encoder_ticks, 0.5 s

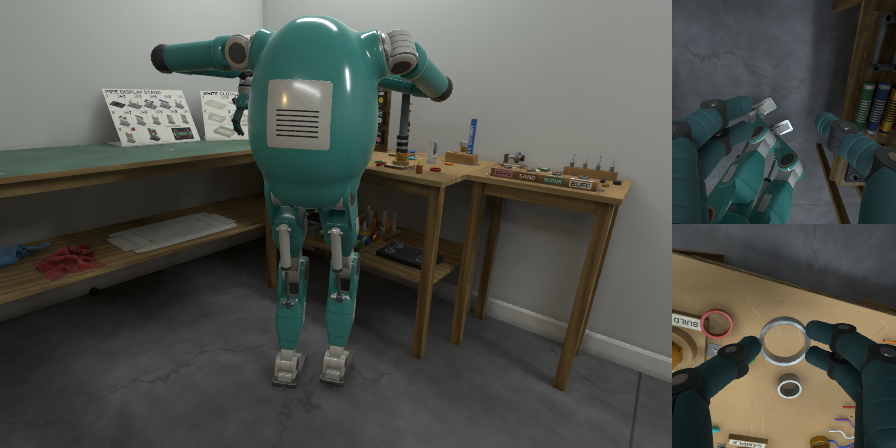R joints 69 44 -58 120 76 -99 5, 357 -91 901, 0 2 -100, 18 98 2, 35, tips 0 -27 145, 12 25 146, -12 24 146. L joints 14 87 -12 131 -97 86 15, 296 368 902, 1 0 -100, 85 -52 1, 50, tips 0 34 145, 12 -33 146, -12 -33 147. Torso joints 481. Base. Camera -1272 -308 1074, 93 17 -32, 19 -98 3
2828,2553,1384,3411,2910,927,2103,35,0,-27,145,12,25,146,-12,24,146,2208,3041,1911,3541,943,3027,2215,50,0,34,145,12,-33,146,-12,-33,147,481,0,0,2048

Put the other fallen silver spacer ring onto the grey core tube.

2828,2553,1384,3410,2910,927,2102,20,0,-19,143,12,18,144,-12,18,145,2210,3040,1910,3540,943,3028,2215,50,0,35,145,12,-33,146,-12,-33,146,481,11,2,2052
